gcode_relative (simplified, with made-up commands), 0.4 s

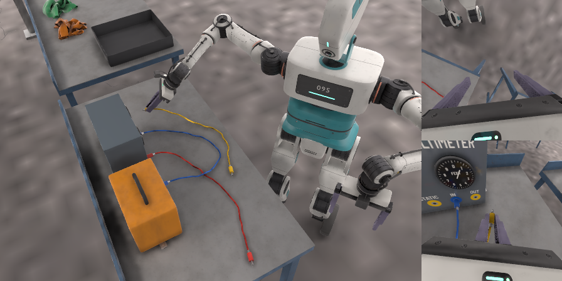R 315 -727 955, 37 -56 -74, -83 -56 1, 15. L 516 242 1041, 0 0 -100, 0 100 0, 128. Base. Camera 1212 156 2093, -56 -35 -75, -48 88 -5

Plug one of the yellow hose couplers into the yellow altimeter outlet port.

T1 G91 G1 X44.3 Y0.4 Z-12.8 A0.3 B0.0 C15.4 S0.0
